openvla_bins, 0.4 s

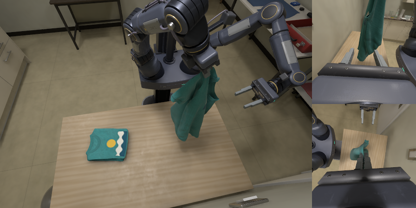R 158 -100 490, 44 41 80, 38 72 -58, 2. L 384 -19 683, -92 38 10, -28 -82 50, 60. Base. Camera 969, 1 -53 -85

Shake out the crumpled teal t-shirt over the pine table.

125 128 141 117 93 112 0 126 131 142 127 129 134 140 128 128 128
